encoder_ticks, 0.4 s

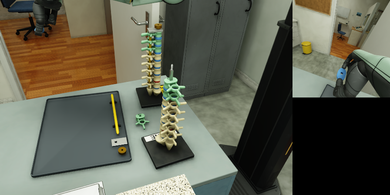R joints 13 62 41 -36 -80 89, 864 -289 363, 33 -4 -94, -9 -100 1, 22, tips 22 27 129, 22 85 130, 8 53 81, -13 49 72. Torso joints 759. Base. Camera 766 610 686, -26 -75 -60, -95 32 0
2190,2750,2510,1643,1140,3056,22,22,27,129,22,85,130,8,53,81,-13,49,72,759,0,0,2048

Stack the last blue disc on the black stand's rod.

2190,2748,2494,1642,1156,3067,20,22,29,128,23,81,129,8,52,81,-13,50,72,800,0,0,2048
